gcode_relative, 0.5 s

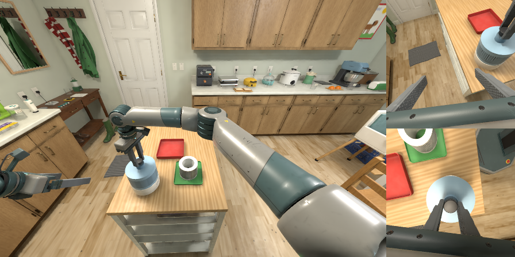R 627 137 194, 0 0 -100, -84 54 0, 34. L 571 389 220, 57 -24 -79, -38 -92 0, 128. Base. Camera 142 -18 697, 79 -20 -58, -25 -97 0

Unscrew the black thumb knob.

T1 G91 G1 X0.0 Y0.0 Z0.0 A0.0 B0.0 C-8.2 S47.5
